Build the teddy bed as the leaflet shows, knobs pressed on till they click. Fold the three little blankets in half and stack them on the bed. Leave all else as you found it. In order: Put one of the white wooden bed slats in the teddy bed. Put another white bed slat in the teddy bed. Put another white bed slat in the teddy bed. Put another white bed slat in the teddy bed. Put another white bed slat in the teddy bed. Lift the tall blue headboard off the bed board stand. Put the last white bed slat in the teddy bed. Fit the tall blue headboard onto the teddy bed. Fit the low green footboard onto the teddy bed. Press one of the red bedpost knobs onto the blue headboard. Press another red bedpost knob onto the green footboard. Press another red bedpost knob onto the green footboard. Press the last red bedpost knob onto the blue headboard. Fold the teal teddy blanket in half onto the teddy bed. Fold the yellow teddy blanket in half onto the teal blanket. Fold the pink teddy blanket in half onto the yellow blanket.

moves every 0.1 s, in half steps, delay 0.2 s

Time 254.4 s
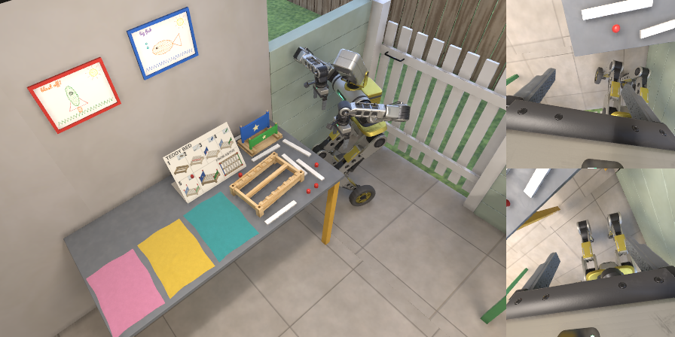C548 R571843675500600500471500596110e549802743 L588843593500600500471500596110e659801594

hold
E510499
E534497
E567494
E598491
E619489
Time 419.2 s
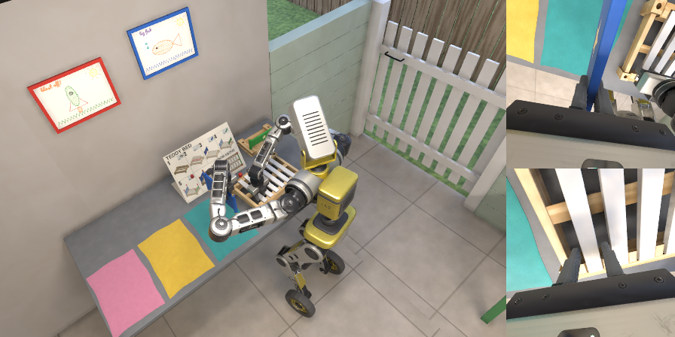C548 R478884535505600506572492569035e514804587 L442840503500600500572500569012e443795432

E591510
E572508
hold
hold
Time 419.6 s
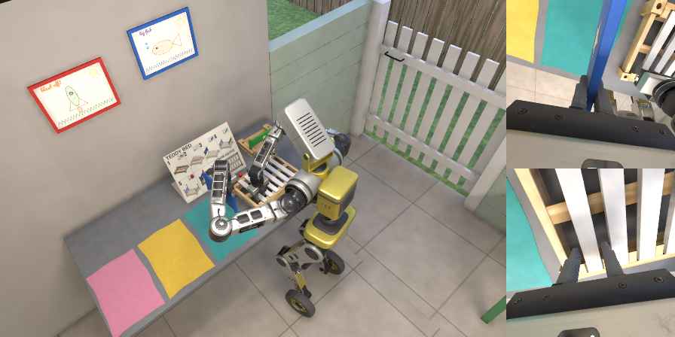C548 R478884535505600506572492569035e514804587 L442840503500600500572500569012e443795432

hold
hold
hold
hold
hold
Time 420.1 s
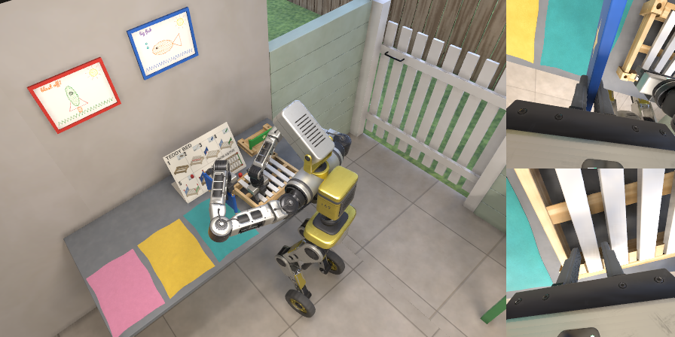C548 R478884535505600506572492569035e514804587 L442840503500600500572500569012e443795432

R500490500500500500510 L501500501
R501476501 L504500504
R501460501 L507500507
R501450507500498500500 L510502510
R504452530500490500500 L513504513
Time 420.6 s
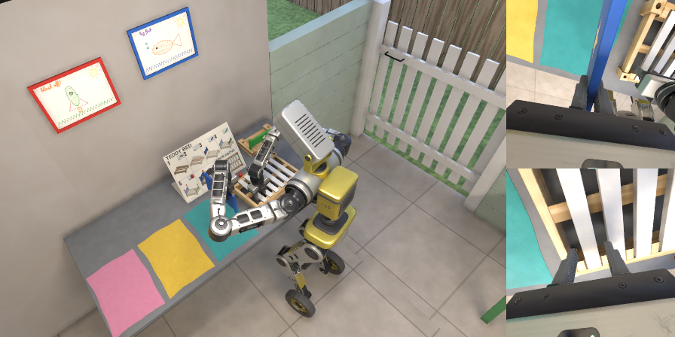C548 R479881536505600506572492569045e514802588 L442840504500600500572500569012e443795432

R508460557497480500500 L515504513
R511472576497474500500e546480556 L518504516e497488514
R512484584497474500500e552486558 L520504520
R514490585497472500500e555492556 L524506521
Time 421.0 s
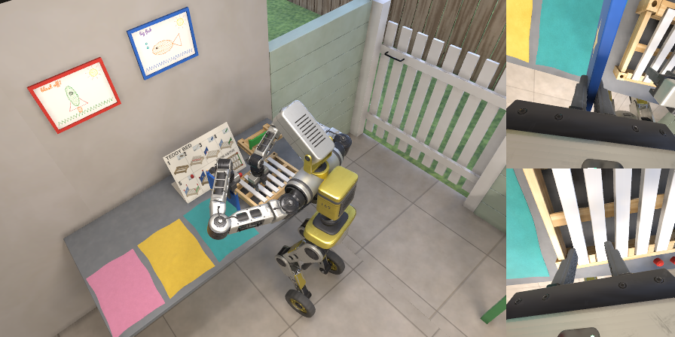C548 R480871544504600505565493576045e519797594 L445841507500600500572500569012e442794435

R512490586497472500500 L527508524
R512488586499472501500 L528508526
R512488586499472501500 L529508527
R512490586499472499500 L529508527
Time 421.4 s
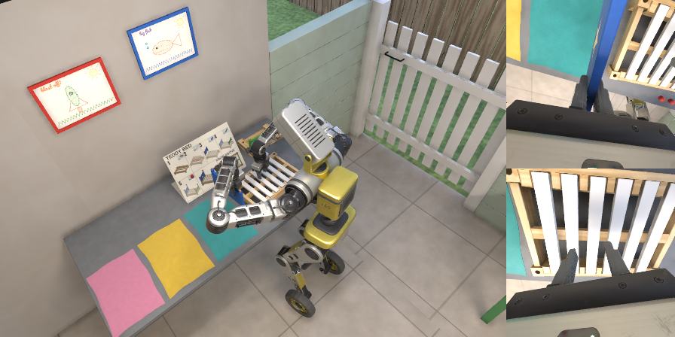C548 R482868564502600504547496588045e531795607 L451843512500600500572500569012e440792440

R512490586499472499500 L529508527
R512490586499472501500 L529508527
R512488586499472501500e552498524 L529508527
R513488585497472500500e548498520 L527508527
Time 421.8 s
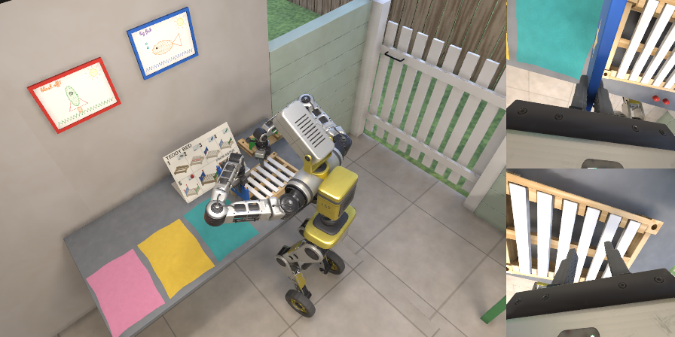C548 R485866583501600503527497596045e544796616 L457845518500600500572500569012e439790447

R512490586497472500500e545502517 L525508526
R511492588497472500500 L525508523
R509492586499472501500 L524508521
R504498581500468500500 L520510517
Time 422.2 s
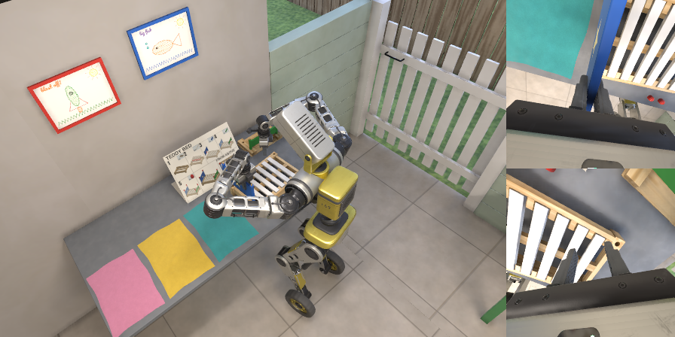C548 R488863603500600500505500600045e555796621 L464847524500600500572500569012e437788456

R498502578500466500500 L513512513
R497504576500466500500 L508516509
R497506576503466500500 L507516507
R494506576503466500500 L506518503
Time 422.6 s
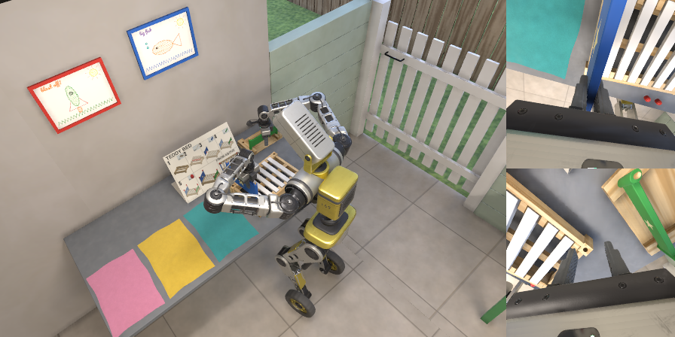C548 R488863621500600499481501598045e559799622 L467850527500600500572500569012e437788462

R492508575500466500500 L501518501501500501500
R492508575500468500500e476506493 L500518500
R494506573501468501500 L500518500e500502503
R494504565501472501500 L500516500e500500503
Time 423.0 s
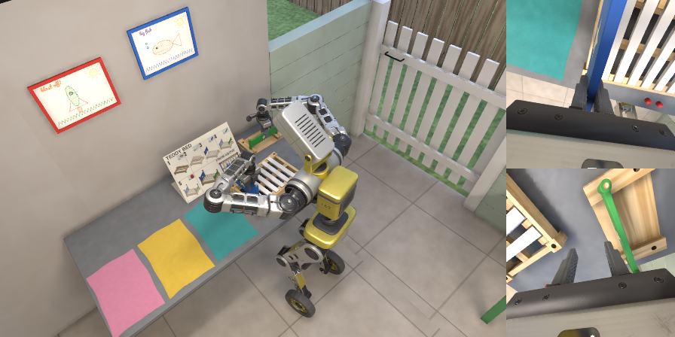C548 R487865638500600499457501590045e557802622 L468854528500600500572500569012e436790464

R495504549501478501500 L500512500
R497502534503484500500 L500508500
R498502521501490499500 L500504500
R499500510 L500502500
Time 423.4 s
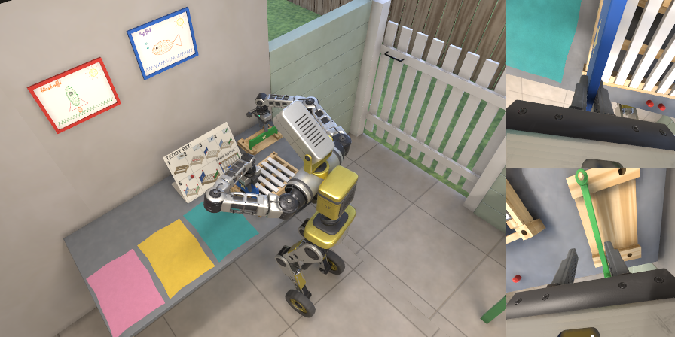C548 R485866651500600500440500580045e551804620 L468858528500600500572500569012e436791464

R499500504
hold
R500500500
hold
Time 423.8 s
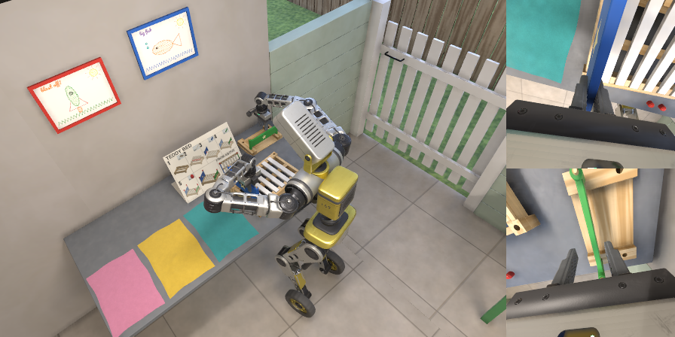C548 R485866653500600500438500578045e548805619 L468858528500600500572500569012e436791464

L501502499
L503508497
L503510497
L501508499
L500508500
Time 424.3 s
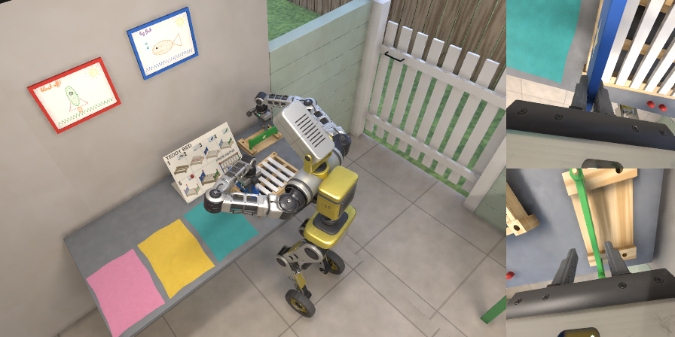C548 R485866653500600500438500578045e548805619 L469859528500600500572500569012e436792464

L500508500
L500508500
L500510500
L500510500
